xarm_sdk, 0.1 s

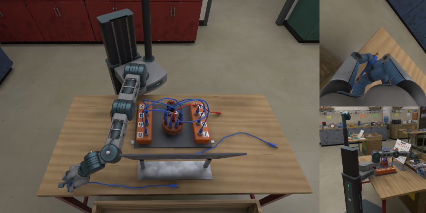R 476 -621 63, -28 -59 -76, -86 51 -8, 9, tips 0 -12 159, -15 0 129, 0 16 158, 23 0 97. Base. Camera 937 -404 990, -52 35 -78, 56 83 0
arm.set_servo_cartesian([476.3, -621.0, 63.3, -174.1, -40.4, -124.7])
arm.set_gripper_position(49)
arm.move_thumb(0.0, -12.2, 158.9)
arm.move_index(-14.9, 0.0, 129.4)
arm.move_middle(0.0, 16.1, 158.0)
arm.move_ring(22.7, 0.0, 97.0)
base.move(0.0, 0.0, 0.0)

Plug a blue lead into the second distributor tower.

arm.set_servo_cartesian([462.1, -639.2, 114.8, -177.0, -41.7, -119.3])
arm.set_gripper_position(0)
arm.move_thumb(0.0, 2.5, 151.2)
arm.move_index(-17.2, 0.0, 127.1)
arm.move_middle(0.0, -2.7, 148.0)
arm.move_ring(23.5, 0.0, 99.4)
base.move(0.2, 0.0, 0.0)
